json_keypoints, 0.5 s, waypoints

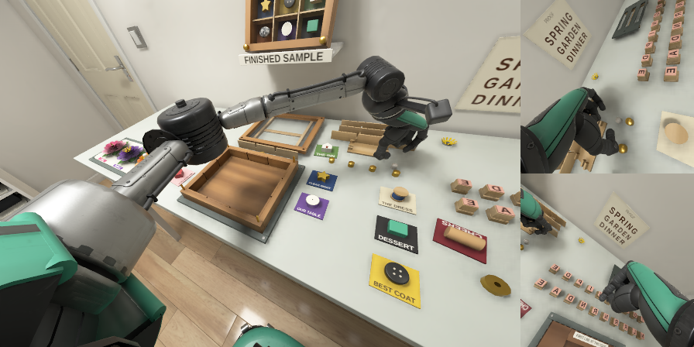R 558 -287 969, 0 -1 -100, 100 -1 0, 0, tips 8 51 118, 19 36 119, 6 44 67, -10 42 60, -21 40 54. L 641 -33 852, -1 0 -100, -72 69 0, 24, tips 16 -19 107, 16 -74 108, 6 -43 74, -10 -40 66, -21 -39 60. Base. Head 31 30. Camera 202 47 1165, 57 45 -69, 50 -86 -15
{"right": {"points": [558.7, -286.7, 1088.7, 548.2, -287.2, 968.8, 568.2, -287.4, 968.7], "thumb": [8.4, 51.3, 118.1], "index": [19.4, 35.9, 119.1], "middle": [6.4, 43.7, 67.0], "ring": [-9.9, 41.5, 59.6], "little": [-21.5, 40.4, 54.2]}, "left": {"points": [641.7, -33.0, 971.8, 624.7, -17.9, 851.9, 656.8, -48.6, 851.7], "thumb": [16.0, -19.4, 106.8], "index": [16.4, -74.2, 107.9], "middle": [6.2, -43.4, 74.1], "ring": [-9.6, -40.2, 65.9], "little": [-21.3, -39.2, 59.7]}, "base": [0.0, 0.0, 0.000], "head": [0.544, 0.519]}

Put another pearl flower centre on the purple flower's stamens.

{"right": {"points": [558.4, -286.6, 1089.0, 547.9, -287.1, 969.0, 567.9, -287.2, 968.9], "thumb": [11.5, 42.1, 122.1], "index": [21.6, 48.3, 124.8], "middle": [6.4, 44.4, 65.4], "ring": [-9.9, 42.0, 58.6], "little": [-21.5, 40.5, 53.2]}, "left": {"points": [641.9, -33.8, 971.3, 625.5, -19.4, 851.2, 657.4, -50.2, 851.4], "thumb": [16.1, -18.8, 106.8], "index": [16.6, -73.4, 107.9], "middle": [6.2, -43.4, 73.6], "ring": [-9.7, -40.4, 65.6], "little": [-20.9, -39.3, 59.3]}}
